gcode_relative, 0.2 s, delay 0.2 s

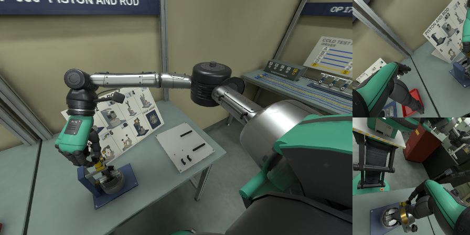R 398 37 233, 0 -2 -100, -75 66 -1, 4, tips 15 33 124, 15 61 125, 6 43 74, -10 40 66, -21 39 59. L 401 271 312, 0 0 -100, -100 0 0, 96, tips 15 12 123, 21 -106 124, 4 -106 125, -13 -107 122, -28 -104 102. Base. Camera 89 -47 581, 63 -42 -65, -54 -84 2

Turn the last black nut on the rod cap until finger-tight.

T1 G91 G1 X0.8 Y0.5 Z-0.4 A0.3 B-0.2 C-21.5 S0.0
T1 M100 (thumb) 0.6 5.3 -1.7
T1 M100 (index) 0.2 -2.5 -1.7
